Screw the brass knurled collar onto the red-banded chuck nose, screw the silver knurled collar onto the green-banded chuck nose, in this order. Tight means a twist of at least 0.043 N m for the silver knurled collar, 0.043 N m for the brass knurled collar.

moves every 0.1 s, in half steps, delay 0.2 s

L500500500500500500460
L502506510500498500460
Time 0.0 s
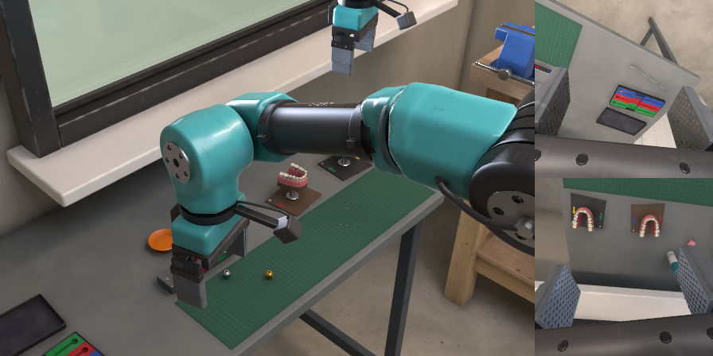C537 R541647536500600500453500412094 L482659410500600500452500412094

L506514524500496500460
L511526545500492503460
L517538563500490503464
L521548577500490503500
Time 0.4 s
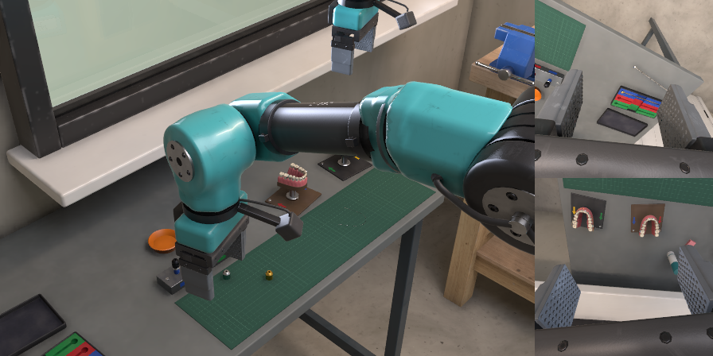C537 R541647536500600500453500412094 L483662415499600500455500411063

L523554586500488503500
L523552589502488504500
L523554589503488503500
L523554589502490501500
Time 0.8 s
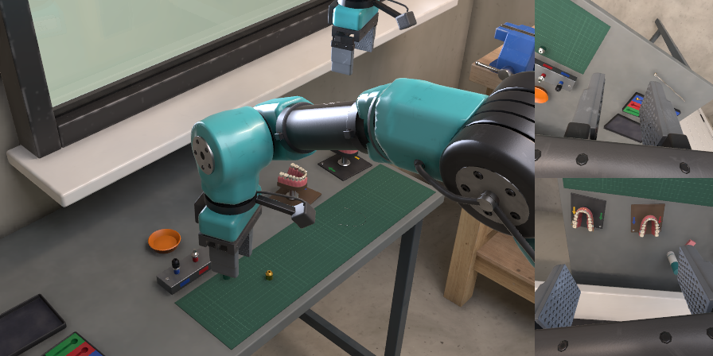C537 R541647536501600500453500412094 L488673433497600500463499407036

L521554588500490503500
L524554588502488504500
L523554586503488503500
L521560585502490501500
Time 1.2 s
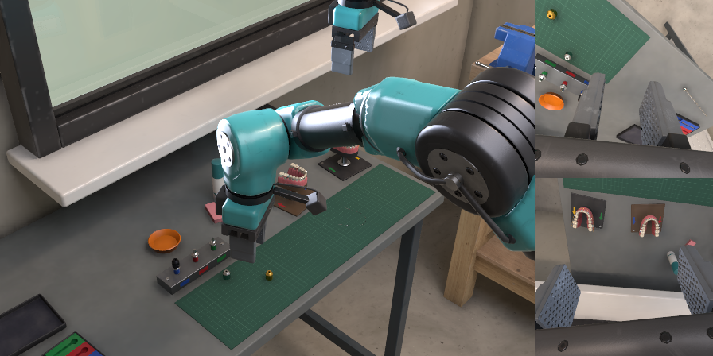C537 R541647536501600500453500412094 L493685452495600500471499404036

L521566579500490503500
L519576572502488504500
L516584564503488503500
L512580547503490503500
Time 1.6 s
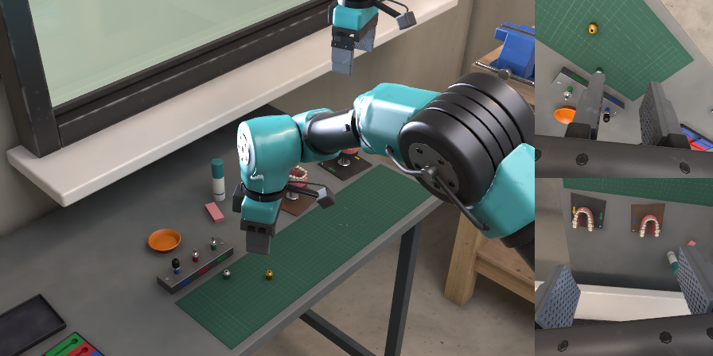C537 R541647536500600500453500412094 L498702472493600500481499402036

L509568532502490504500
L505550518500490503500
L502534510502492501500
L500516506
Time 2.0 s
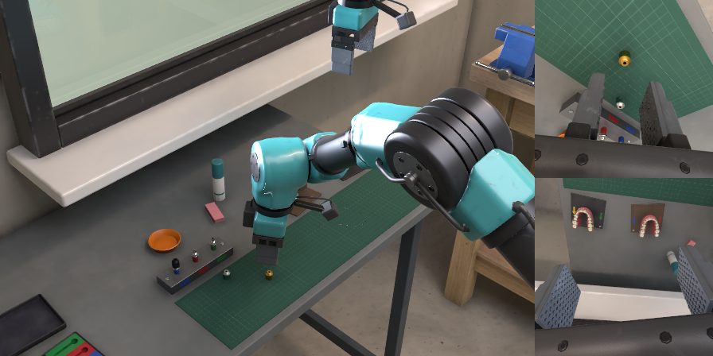C537 R541647536500600500453500412094 L500716478491600500488499401036

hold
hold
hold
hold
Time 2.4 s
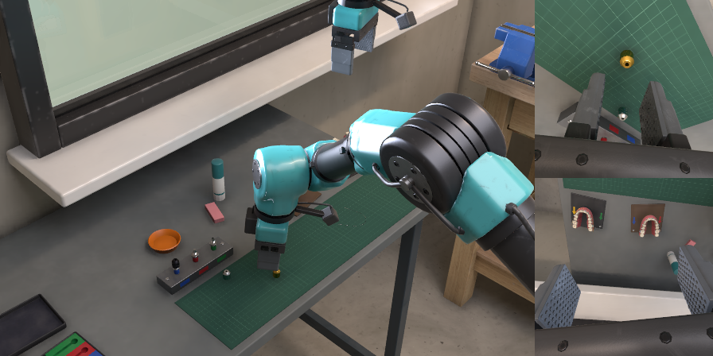C537 R541647536500600500453500412094 L500717479491600501489500401036

hold
L504510495500500497500
L508524494500500494500
L507536495500500494500
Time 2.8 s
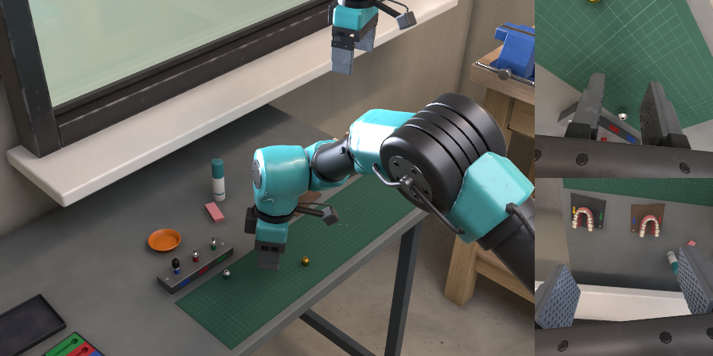C537 R541647536500600500453500412094 L501718478492600501489500401036

L503540497
L501532498
L501518498
L500508500
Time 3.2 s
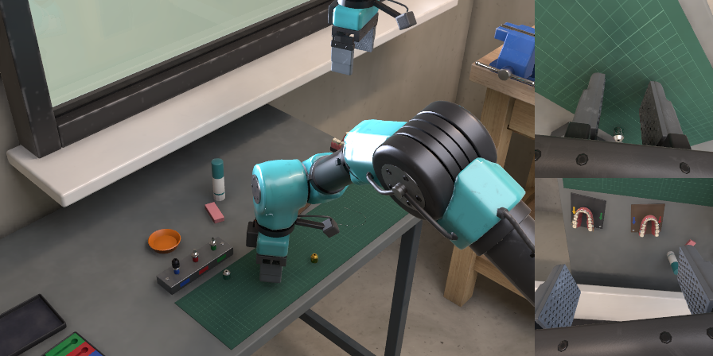C537 R541647536500600500453500412094 L501725478494600501489500401036

L500504500
hold
L500500500500500500473
hold
hold
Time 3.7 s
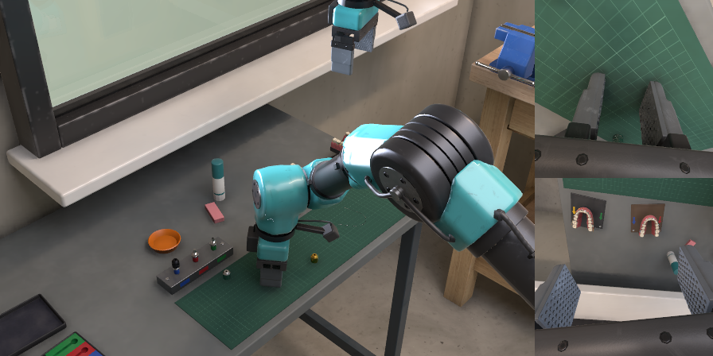C537 R541647536500600500453500412094 L501726478494600501489500401035

hold
hold
hold
hold
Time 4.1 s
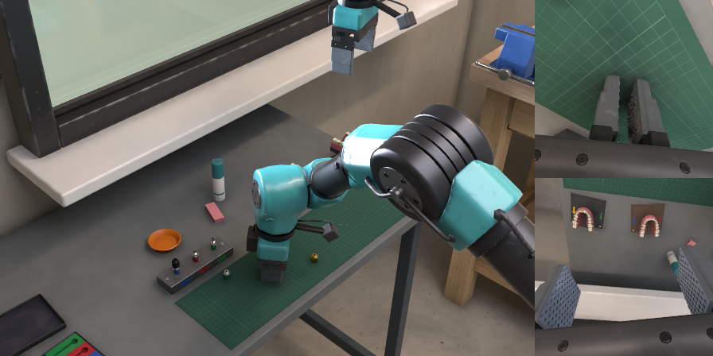C537 R541647536500600500453500412094 L501726478494600501489500401008

hold
L507488504500500500529
L516476509
L531462516500502500500
L542454521
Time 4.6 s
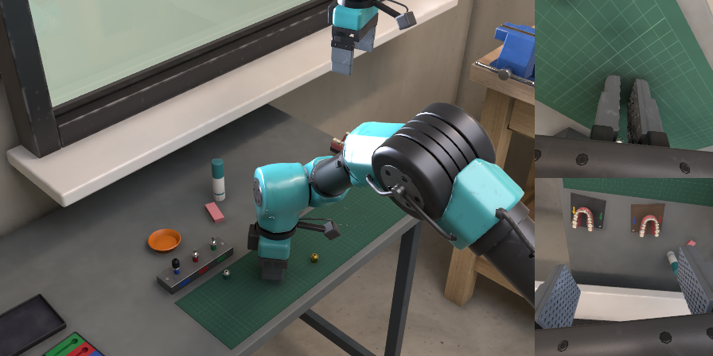C537 R541647536500600500453500412094 L503724479494600501489500401021

L556460530
L565476535500502500500
L562486533
L548496524
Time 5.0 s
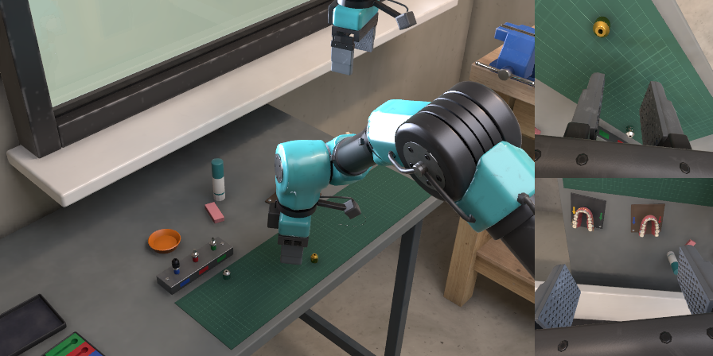C537 R541647536501600500453500412094 L515716485494600501487500401037

L534500516498502499500
L520500510
L509500505
hold
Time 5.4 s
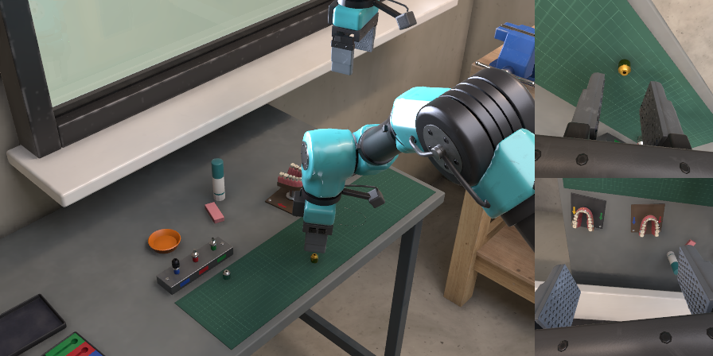C537 R541647536501600500453500412094 L523715488494600501486500401037

hold
hold
L496514499
L494530498
L496544499
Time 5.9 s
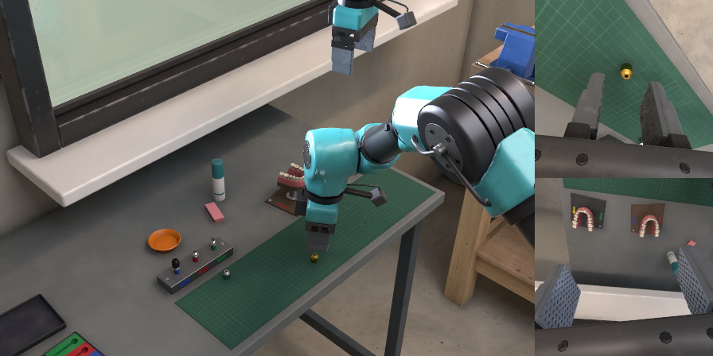C537 R541647536500600500453500412094 L523715489494600501486500401037

L497548500502500501500
L497538500
L498522499
L501510498
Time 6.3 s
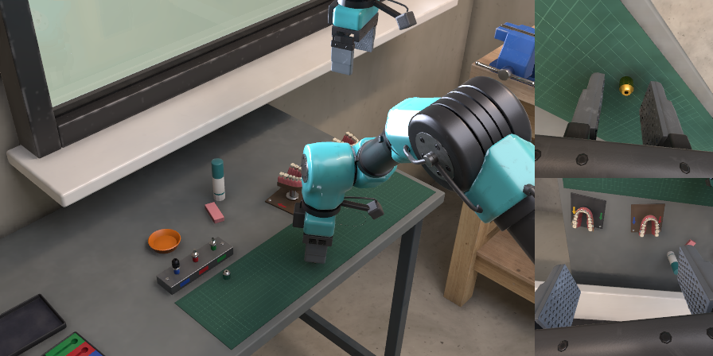C537 R541647536500600500453500412094 L522725489494600501486500401037

hold
L500500500
L500500500500500500473
hold
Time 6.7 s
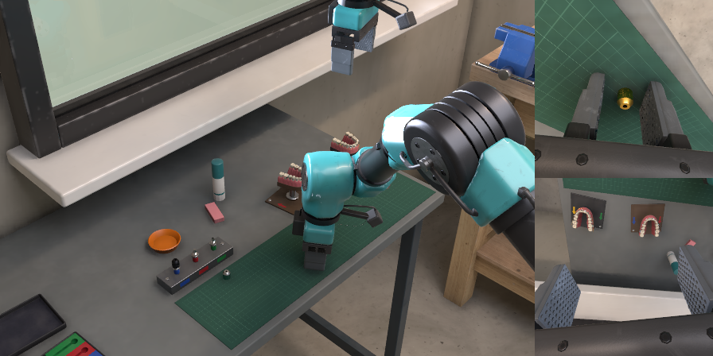C537 R541647536500600500453500412094 L522727488494600501486500401037

hold
hold
hold
hold
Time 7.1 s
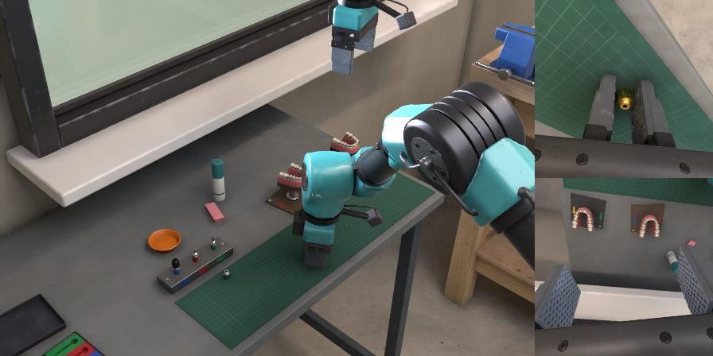C537 R541647536500600500453500412094 L522727488494600501486500401014

L499500502500500500495
hold
L500500500
hold
hold
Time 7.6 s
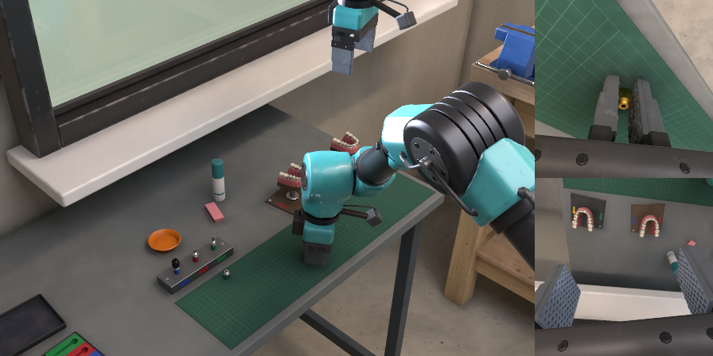C537 R541647536500600500453500412094 L522727488494600501486500401013

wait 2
L496484499
L490466499
L484442500
L474428499
L446430498
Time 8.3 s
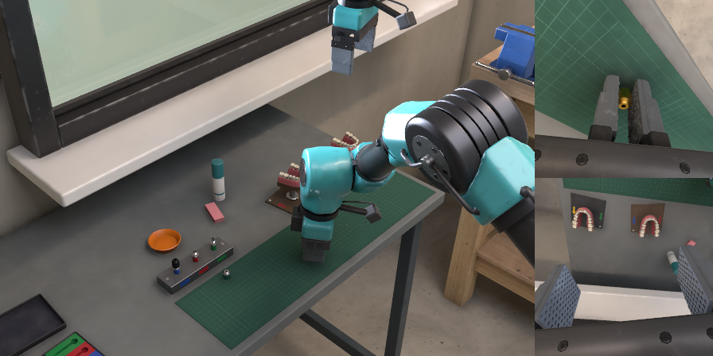C537 R541647536500600500453500412094 L521722488494600501486500401013

L422454495
L406476495
L402494494
L399502494500500500500
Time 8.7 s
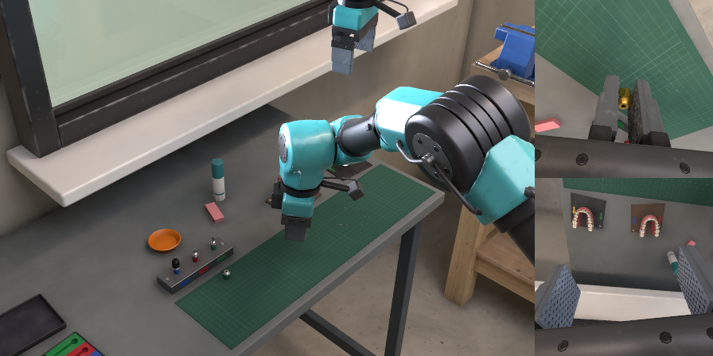C537 R541647536500600500453500412094 L508709488494600501486500401013

L398502495
L398502495
L400504495
L416508496
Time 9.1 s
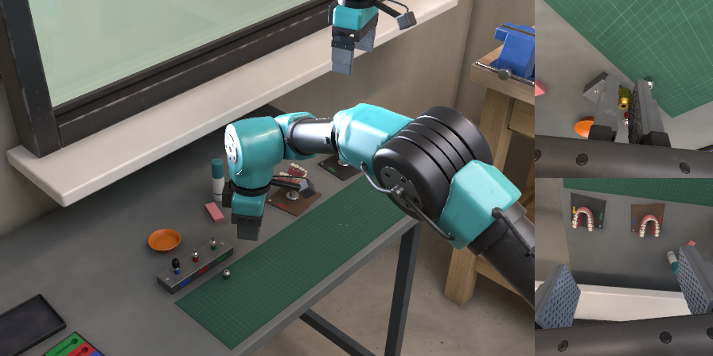C537 R541647536500600500453500412094 L486709487494600501486500401013

L435510496
L456508499
L473506500
L489504501
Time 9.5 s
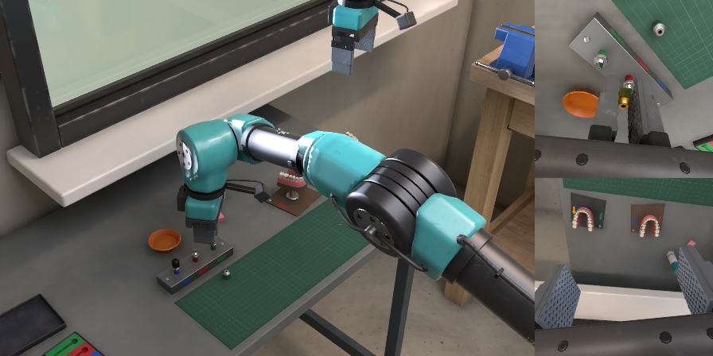C537 R541647536500600500453500412094 L469710486494600501486500401013

hold
hold
hold
L500504497498500499500
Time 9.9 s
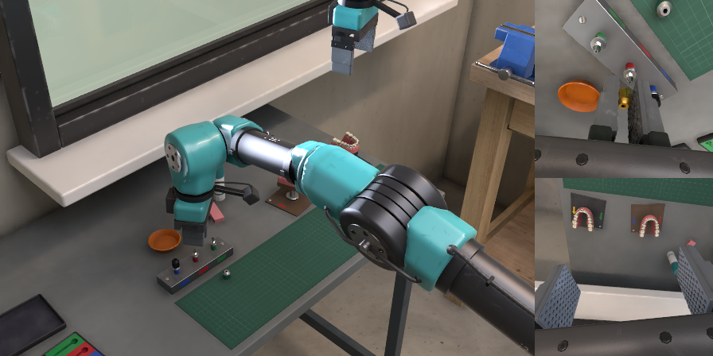C537 R541647536500600500453500412094 L467711486494600501486500401013

L498508496
L497510495
L498508496
L500508494
L500508494
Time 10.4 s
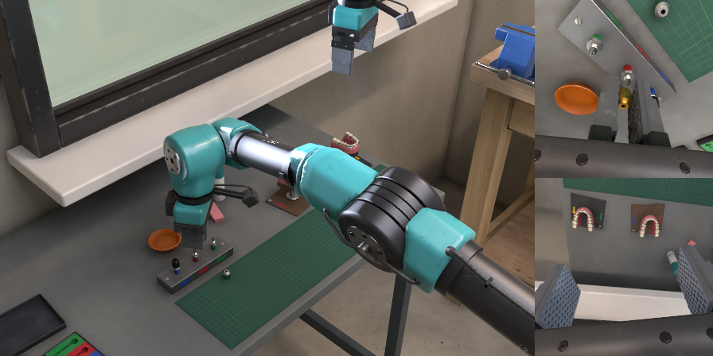C537 R541647536500600500453500412094 L466713485495600501486500401013

L498508496
L500510500
L500512500
L500510500
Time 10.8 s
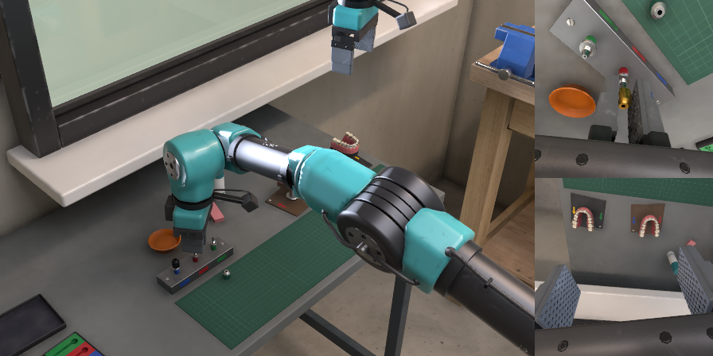C537 R541647536500600500453500412094 L466714484495600501486500401013

L500510500
L500510500
L500512500
L500500500
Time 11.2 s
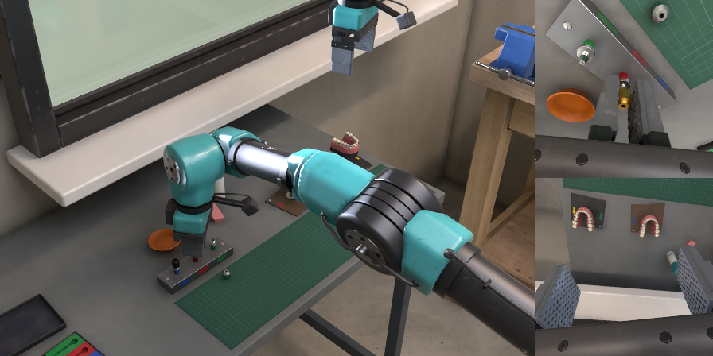C537 R541647536500600500453500412094 L466716484495600501486500401014

hold
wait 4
L498500499497544500500
L498500499494588500500
L498500499494604500500
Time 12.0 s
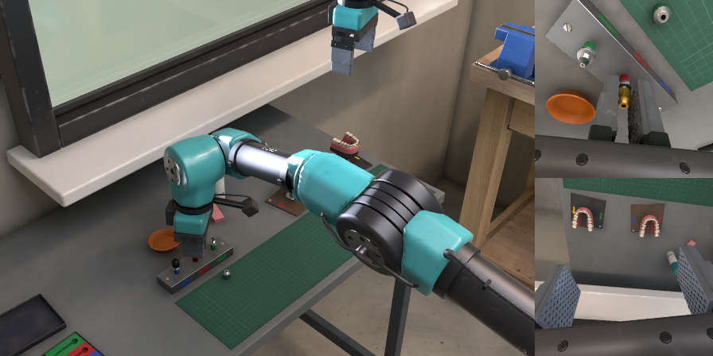C537 R541647536500600500453500412094 L466717484495600501474499403013

L498500499493602502500
L498500499493606502500
L500500500493604502500
L500500500493606502500
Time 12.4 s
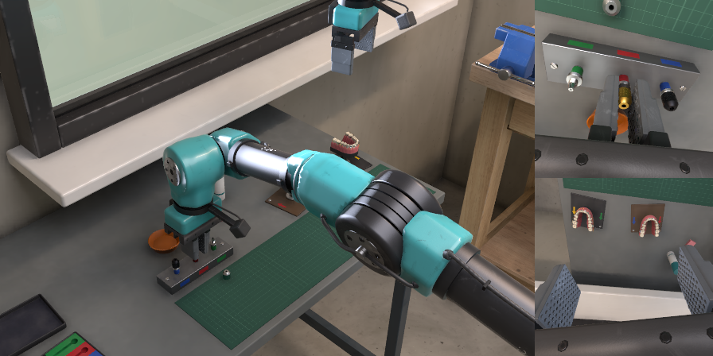C537 R541647536500600500453500412094 L466717484495600501419496442013

L500500500494604500500
L500500500494604500500
L500500500495604503500
L500500500495604503500
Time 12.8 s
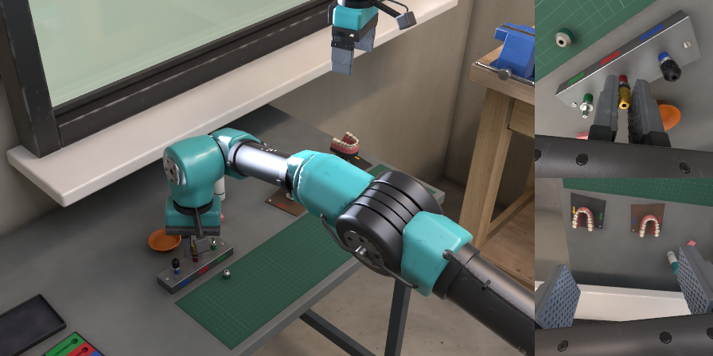C537 R541647536500600500453500412094 L466717484495600500404495527013

L500500500494604500500
L500500500494606500500
L500500500494606500500
L500500500494604500500
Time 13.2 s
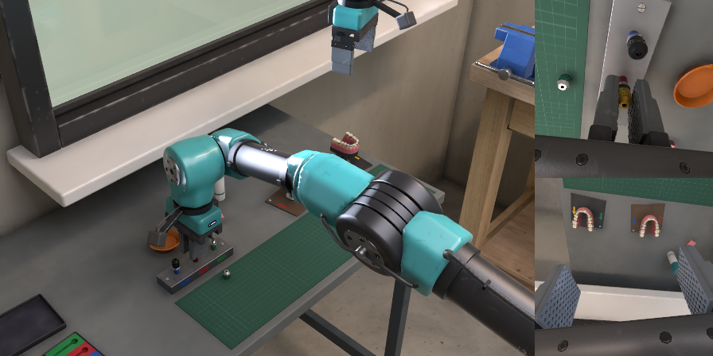C537 R541647536500600500453500412094 L466717484495600501443497582013

L501500498494606500500
L501500498493604502500
L501500498493604502500
L501500498494596500510
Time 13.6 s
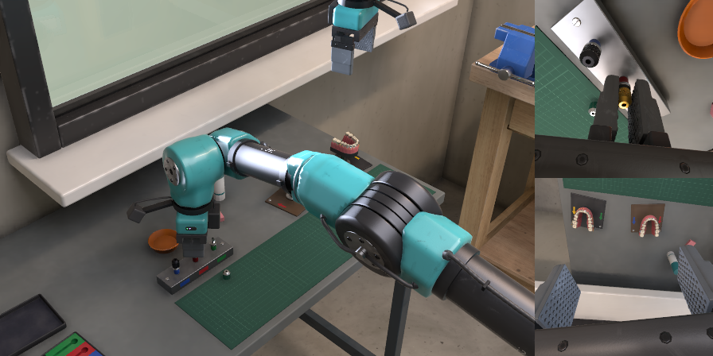C537 R541647536500600500453500412094 L466717485495600501519500598013

L501500498496556499509
L501500498497518500500
hold
L500500500500490500500
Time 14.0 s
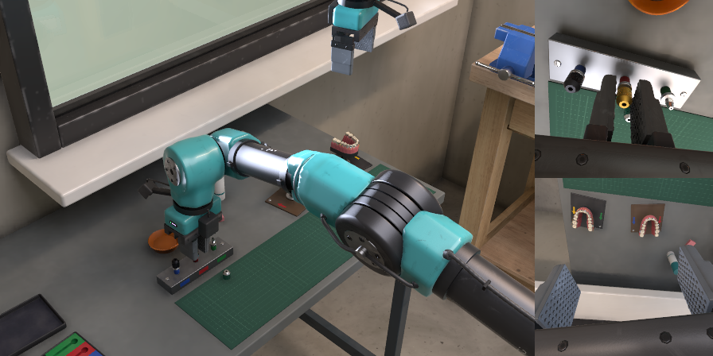C537 R541647536500600500453500412094 L466717484495600500567503574022

L500502500503450500500
L500500500506414500500
L500498500506398500500
L500500500506396500500
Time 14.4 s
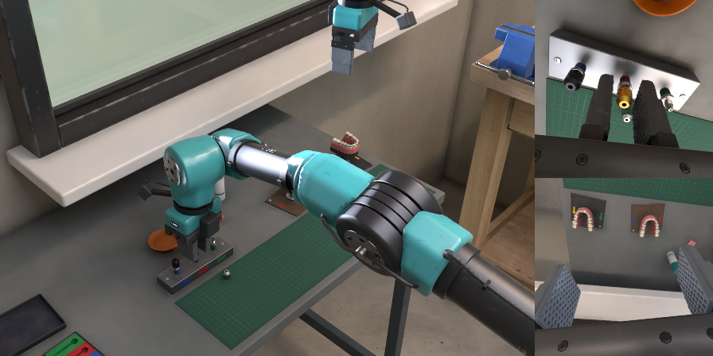C537 R541647536500600500453500412094 L466717484494600500547502588022

L500500500506394500500
L500500500506394500500
L502500501506394500500
L502500501506394500500
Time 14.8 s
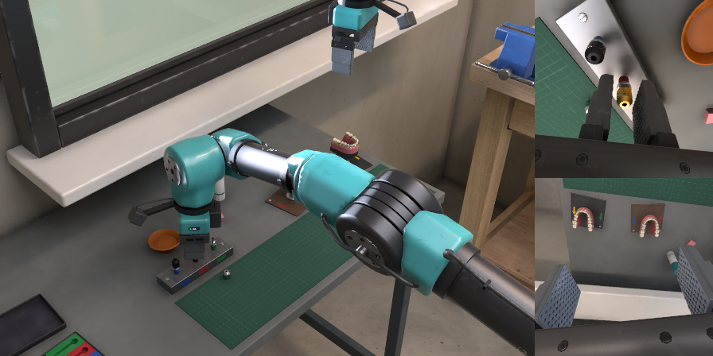C537 R541647536500600500453500412094 L466717484494600500471498596022

L500500500507394498500
L498500499507394498500
L498500499506396500500
L500500500506396500500
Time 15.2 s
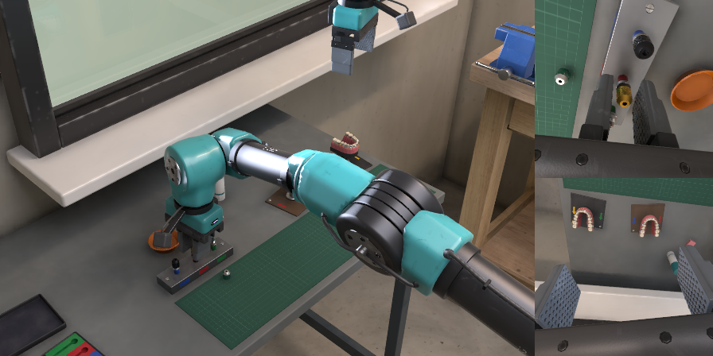C537 R541647536500600500453500412094 L466717484495600501411495545022

L502500501506396500500
L500500500506394500500
L500500500506394500500
L500500500507394498500
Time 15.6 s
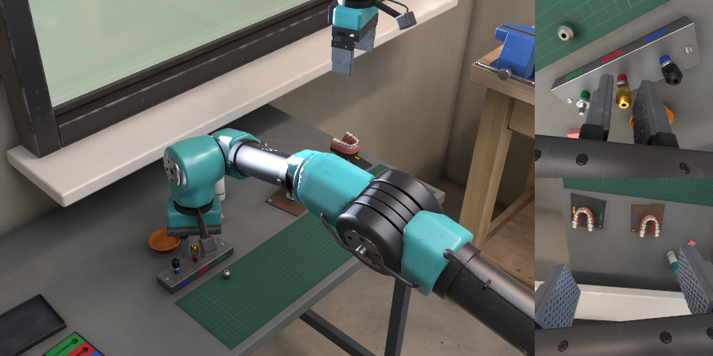C537 R541647536500600500453500412094 L466717485494600500409495459022

L500500500507396498500
L500500500504396498500
L500500500504394498500
L500500500506394500500
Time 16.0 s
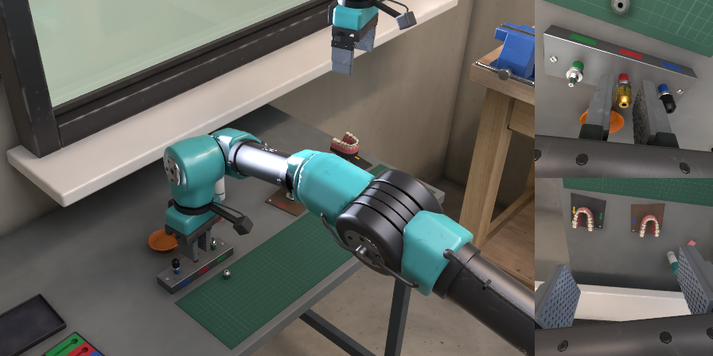C537 R541647536500600500453500412094 L466717484495600500465498406022

L498498499507394501500
L500498500506394500500
L500500500506394500500
L502502501506396500500
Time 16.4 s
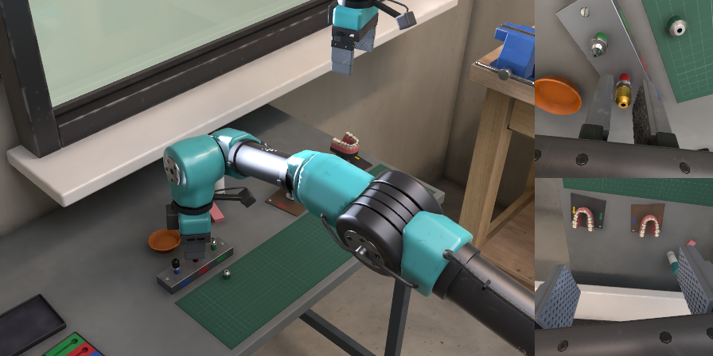C537 R541647536500600500453500412094 L466716484494600500543503410022

L500498500506396500500
L500500500506396500500
L500500500506394500500
L500500500506396500500
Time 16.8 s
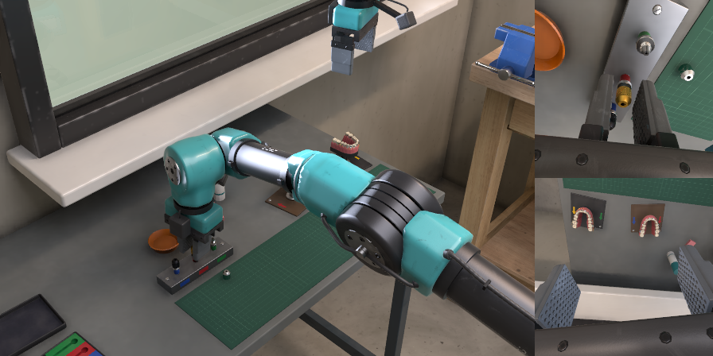C537 R541647536500600500453500412094 L466716484494600500591505458022

L500500500506398500500
L500500500504428498500
L500500500503470500500
L500500500
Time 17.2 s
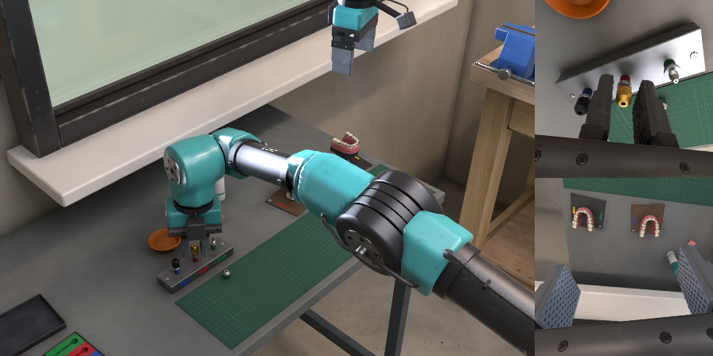C537 R541647536500600500453500412094 L466716484495600500593505536022

L500498500500500500487
hold
hold
hold
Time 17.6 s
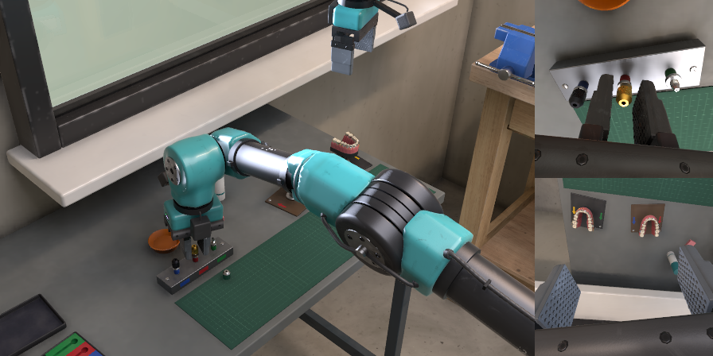C537 R541647536500600500453500412094 L466716484495600501592505539017

hold
L500500500499500502495
hold
L500500500500500500500
hold
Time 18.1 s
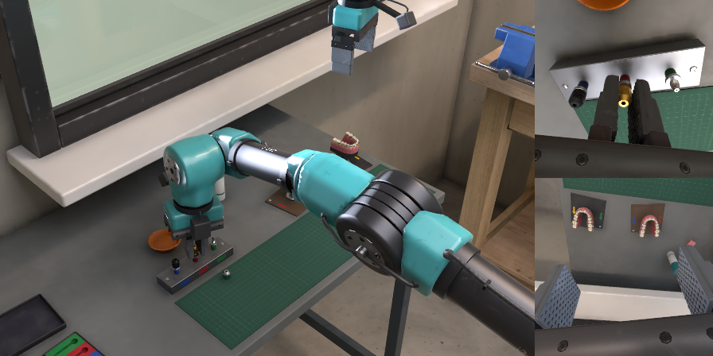C537 R541647536500600500453500412094 L466716484495600501592505539013

hold
L500500500497532500500
L500500500496574502500
L500500500496598502500
L500500500494604500500
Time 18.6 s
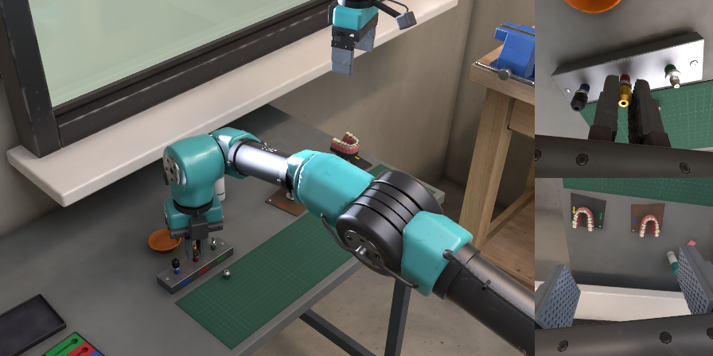C537 R541647536500600500453500412094 L466716484495600501599505513013

L500500500493604502500
L500500500493606502500
L500500500494604500500
L500500500494606500500
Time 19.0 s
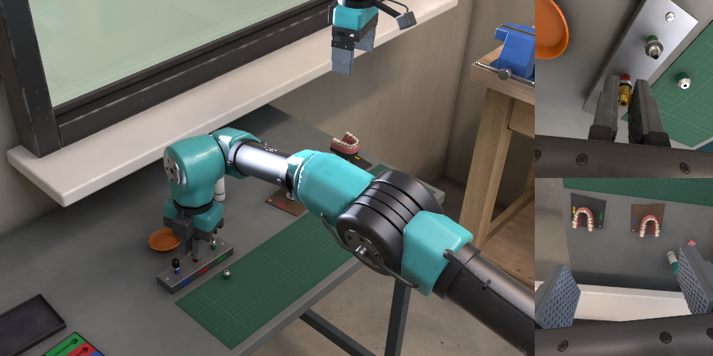C537 R541647536500600500453500412094 L466716484494600500573504431013

L500500500494606500500
L500500500494606500500
L500500500494604500500
L500500500494604500500
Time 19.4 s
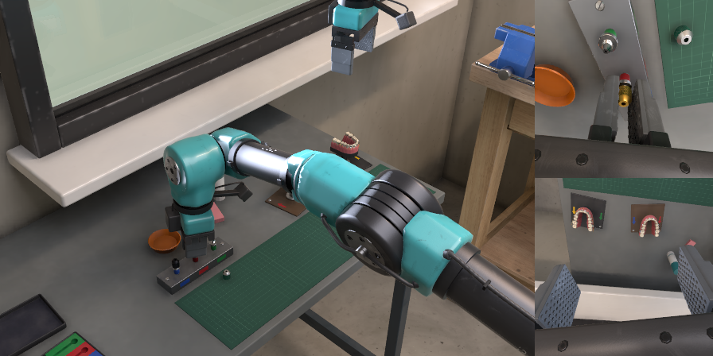C537 R541647536500600500453500412094 L466716485494600501502501400013

L500500500494606500500
L500500500493606502500
L500500500493604502500
L500500500493606502500
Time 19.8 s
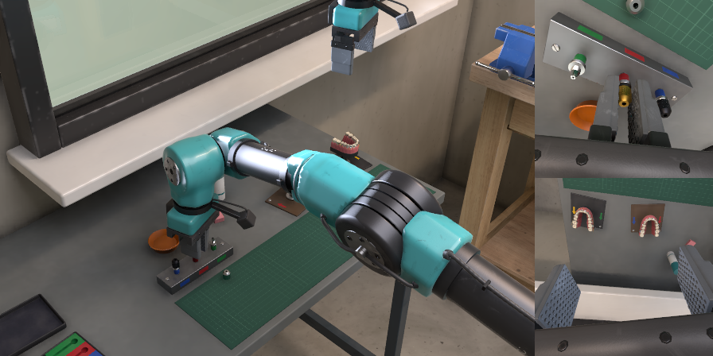C537 R541647536500600500453500412094 L466716485494600501430497429013

L500500500493606502500
L500500500493606502500
L500502500494606500500
L500502500494606500500
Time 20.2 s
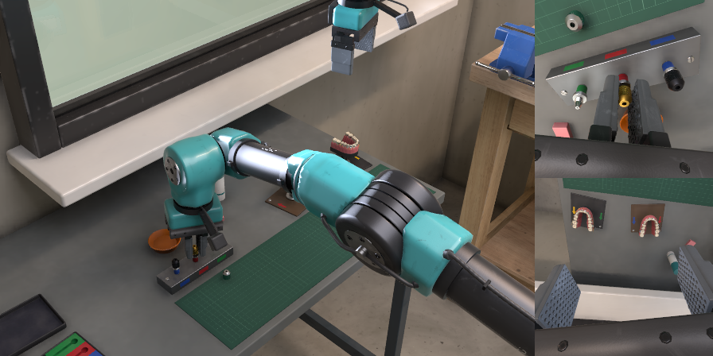C537 R541647536500600500453500412094 L466716485495600501401495490013

L500502500493606502500
L500502500493606502500
L500502500494604500500
L500502500494604500500
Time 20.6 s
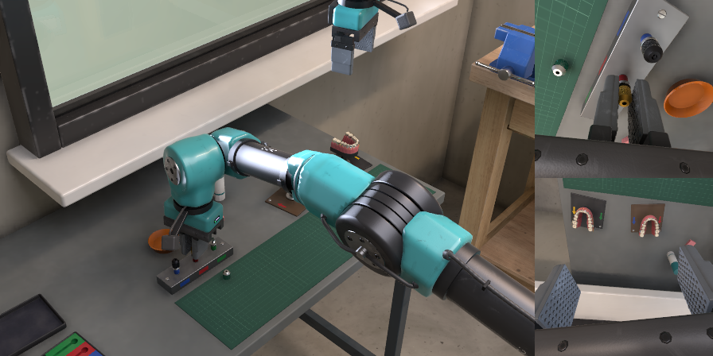C537 R541647536500600500453500412094 L466717485495600500431496572013

L500502500496604502500
L500502500496606502500
L498502499494604500500
L498502499494606500500
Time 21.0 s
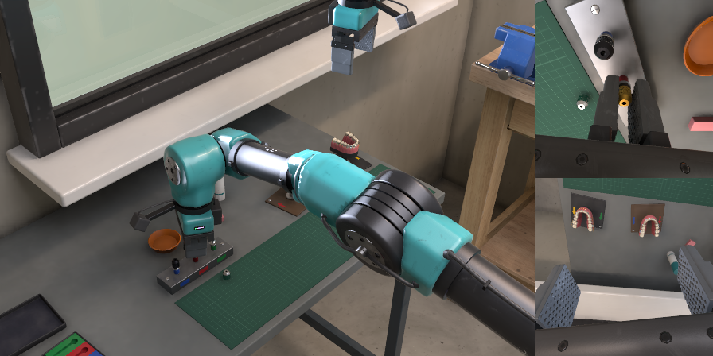C537 R541647536500600500453500412094 L466717485494600501493499600013

L500500500494604500500
L500500500494588500510
L500500500496548502509
hold
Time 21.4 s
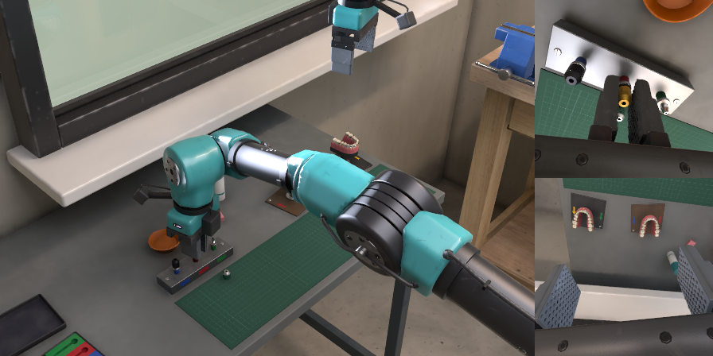C537 R541647536500600500453500412094 L466717484495600501562503578018

hold
L500500500501484498500
L500500500503444500500
L498500499506408500500
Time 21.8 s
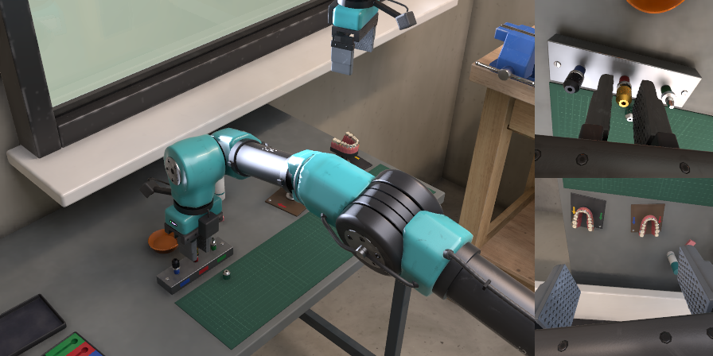C537 R541647536500600500453500412094 L466717485495600500564503577022

L500500500506396500500
L500500500506396500500
L502500501506396500500
L500500500506394500500
